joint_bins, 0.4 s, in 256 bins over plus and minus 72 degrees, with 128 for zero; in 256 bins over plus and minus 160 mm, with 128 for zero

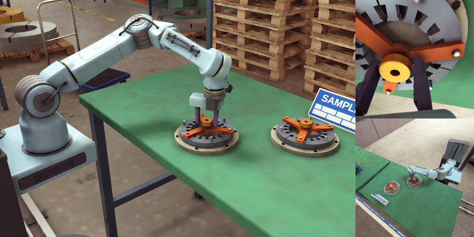R joints 6 67 -78 91 39 95 33, 461 -394 67, 1 1 -100, 45 -89 0, 49. Torso joints 498. Base. Camera -343 -1117 636, 59 66 -46, 74 -68 -2

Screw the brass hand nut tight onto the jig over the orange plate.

129 114 149 130 119 105 60 172 129 128 128 128
